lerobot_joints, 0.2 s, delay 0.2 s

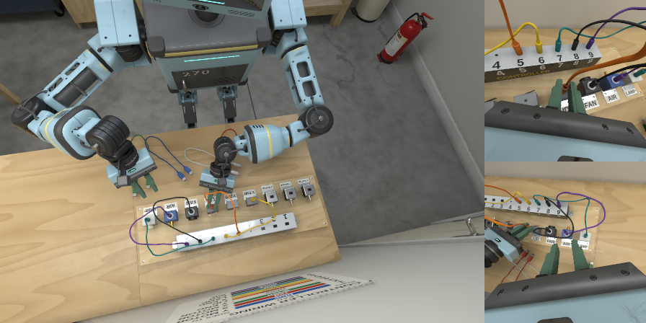R joints 92 55 -51 121 74 -93 38, 499 -241 1095, 46 18 -87, 35 -94 -1, 24. L joints 96 14 -93 101 27 -68 76, 549 -68 945, 70 -32 -64, -41 -91 1, 13. Torso joints 454. Base. Camera 706 -73 1847, -31 14 -94, 19 98 9
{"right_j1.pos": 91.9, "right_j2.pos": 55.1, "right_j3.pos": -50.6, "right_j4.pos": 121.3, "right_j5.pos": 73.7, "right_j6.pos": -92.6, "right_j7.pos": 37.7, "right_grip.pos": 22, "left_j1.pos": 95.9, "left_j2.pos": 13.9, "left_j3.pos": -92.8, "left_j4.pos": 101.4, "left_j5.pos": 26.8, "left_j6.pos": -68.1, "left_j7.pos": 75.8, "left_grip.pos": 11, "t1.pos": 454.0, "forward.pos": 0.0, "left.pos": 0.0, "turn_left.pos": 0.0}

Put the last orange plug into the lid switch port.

{"right_j1.pos": 91.9, "right_j2.pos": 55.0, "right_j3.pos": -50.7, "right_j4.pos": 121.0, "right_j5.pos": 73.8, "right_j6.pos": -92.6, "right_j7.pos": 37.5, "right_grip.pos": 22, "left_j1.pos": 94.5, "left_j2.pos": 13.6, "left_j3.pos": -93.3, "left_j4.pos": 99.6, "left_j5.pos": 26.5, "left_j6.pos": -66.8, "left_j7.pos": 75.2, "left_grip.pos": 0, "t1.pos": 453.7, "forward.pos": 0.0, "left.pos": 0.0, "turn_left.pos": 0.0}
